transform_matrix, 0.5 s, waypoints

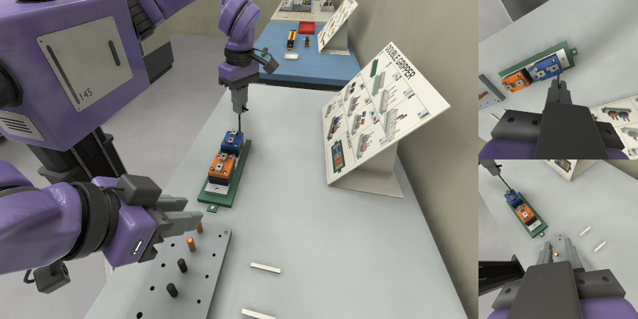R 449 -249 187, 33 63 -71, 88 -47 -1, 26. L 432 116 162, 0 1 -100, 53 85 1, 4. Base. Camera 580 -408 471, -20 71 -68, 96 27 0
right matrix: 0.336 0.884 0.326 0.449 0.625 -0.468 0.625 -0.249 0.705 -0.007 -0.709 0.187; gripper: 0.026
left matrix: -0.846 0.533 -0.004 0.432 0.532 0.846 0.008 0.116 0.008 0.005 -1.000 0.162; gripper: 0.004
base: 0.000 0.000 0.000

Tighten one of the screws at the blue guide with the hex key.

right matrix: 0.336 0.884 0.325 0.449 0.625 -0.468 0.625 -0.249 0.705 -0.007 -0.709 0.188
left matrix: -0.484 0.875 -0.002 0.432 0.875 0.484 0.006 0.116 0.006 0.001 -1.000 0.170; gripper: 0.000
